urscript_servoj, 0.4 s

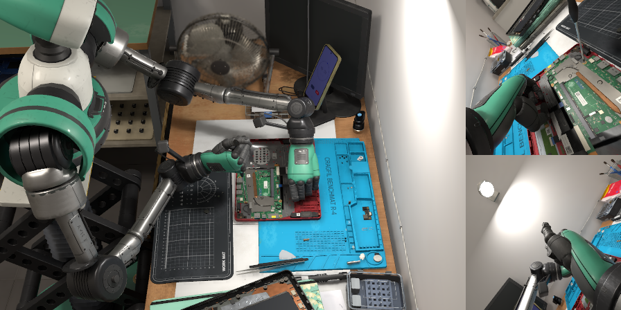R joints 19 25 -64 111 87 66 13, 454 8 219, 71 60 38, 59 -79 16, 0, tips 54 100 77, 23 46 56, 5 45 53, -13 42 46, -29 41 43. L joints 54 4 -34 57 60 -81 -69, 555 -10 10, 0 1 -100, 6 100 1, 1, tips 18 -35 106, 18 -59 108, 7 -43 74, -10 -40 65, -21 -39 59. Torso joints 226. Base. Camera 439 -1183 1246, -2 73 -68, 100 -3 -6
servoj([0.3384, 0.4334, -1.1120, 1.9407, 1.5130, 1.1601, 0.2286]) # right
rq_move(255) # right
set_thumb([0.054, 0.100, 0.077]) # right
set_index([0.023, 0.046, 0.056]) # right
set_middle([0.005, 0.045, 0.053]) # right
set_ring([-0.013, 0.042, 0.046]) # right
set_little([-0.029, 0.041, 0.043]) # right
servoj([0.9341, 0.0625, -0.5953, 0.9934, 1.0396, -1.4184, -1.1961]) # left
rq_move(253) # left
set_thumb([0.018, -0.035, 0.106]) # left
set_index([0.018, -0.059, 0.108]) # left
set_middle([0.007, -0.043, 0.074]) # left
set_ring([-0.010, -0.040, 0.065]) # left
set_little([-0.021, -0.039, 0.059]) # left
set_torso([0.226])
set_base([0.000, 0.000, 0.0000])

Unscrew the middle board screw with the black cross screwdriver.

servoj([0.3856, 0.5889, -1.1381, 2.0025, 1.5149, 0.9900, 0.4163]) # right
set_thumb([0.055, 0.100, 0.077]) # right
set_index([0.023, 0.048, 0.055]) # right
set_middle([0.005, 0.047, 0.052]) # right
set_ring([-0.013, 0.044, 0.046]) # right
set_little([-0.029, 0.042, 0.043]) # right
servoj([0.9318, 0.0610, -0.5994, 0.9823, 1.0345, -1.4129, -1.1998]) # left
rq_move(247) # left
set_index([0.016, -0.064, 0.111]) # left
set_middle([0.006, -0.044, 0.075]) # left
set_ring([-0.010, -0.040, 0.066]) # left
set_little([-0.021, -0.038, 0.059]) # left
